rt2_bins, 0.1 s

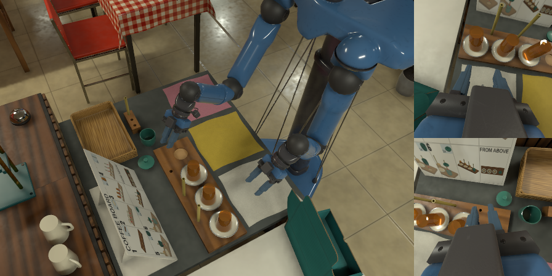R 669 3 979, 55 21 -81, 34 -94 -1, 24. L 460 305 952, 67 0 -74, 0 -100 0, 51. Base. Camera 949 786 2130, -30 -51 -81, -88 47 3

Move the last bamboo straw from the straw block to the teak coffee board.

0 129 111 128 127 129 124 191 128 128 128 128 128 128 116 128 128 128
